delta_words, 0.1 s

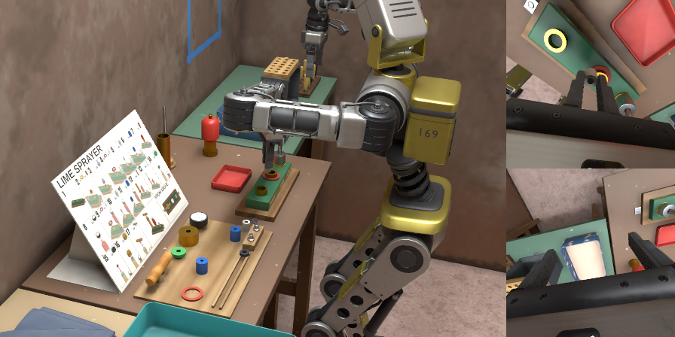R 214 741 2066, 0 100 0, -30 0 -95, 110. L 73 911 1754, 0 100 0, -25 0 97, 19. Base. Camera 1021, 2 47 88, 100 -4 0

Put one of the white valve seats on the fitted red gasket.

R right 0 L right 12 up 3 away 23 tipaway 0 close 6 B500500500
